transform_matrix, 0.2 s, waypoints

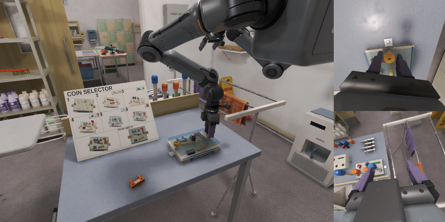R 608 -70 419, 70 0 -72, 0 -100 0, 94. L 221 155 63, 0 0 -100, -96 28 0, 39. Base. Camera -359 627 547, 83 -35 -45, -39 -92 -2
right matrix: 0.718 0.000 0.696 0.608 -0.001 -1.000 0.001 -0.070 0.696 -0.001 -0.718 0.419; gripper: 0.094
left matrix: -0.276 -0.961 0.002 0.221 -0.961 0.276 0.000 0.155 -0.001 -0.002 -1.000 0.063; gripper: 0.039
base: 0.000 0.000 0.000

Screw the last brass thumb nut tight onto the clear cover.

right matrix: 0.718 0.000 0.696 0.608 -0.001 -1.000 0.000 -0.071 0.696 -0.001 -0.718 0.419
left matrix: -0.285 -0.958 0.003 0.221 -0.958 0.285 0.000 0.155 -0.001 -0.003 -1.000 0.065
